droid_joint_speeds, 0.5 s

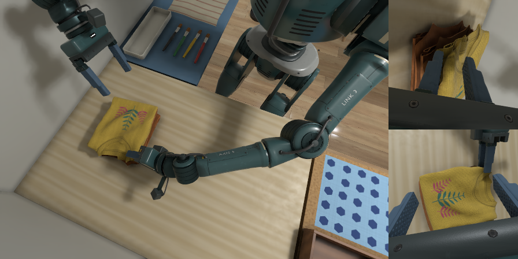R joints 82 49 -67 80 -69 87 -89, 533 -215 259, 2 56 -83, 85 42 31, 100. L joints 62 5 -71 45 -74 35 -147, 639 -95 70, 33 -79 -51, 21 -47 86, 27. Torso joints 399. Base. Camera 631 146 684, -29 -25 -93, -68 74 1

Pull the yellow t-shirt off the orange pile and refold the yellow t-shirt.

[0.00, 0.00, 0.00, 0.00, 0.00, 0.00, 0.00, 0.09, 0.02, -0.06, 0.01, -0.07, 0.01, 0.01, -0.02, 0.75, 0.000, 0.000, 0.000, 0.000]
